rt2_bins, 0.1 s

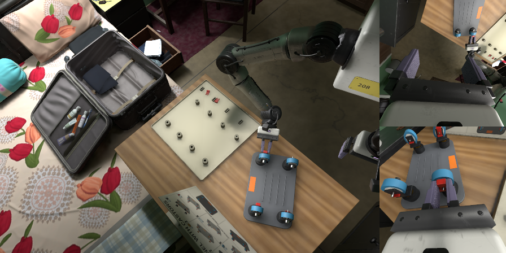R 286 -287 81, 91 25 -33, 27 -96 0, 17. L 368 -18 526, 0 0 -100, 0 -100 0, 94. Base. Camera 753 -221 1299, -31 -33 -89, -48 86 -15

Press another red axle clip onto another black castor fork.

0 128 128 127 128 128 128 255 128 128 128 128 128 128 0 128 128 128
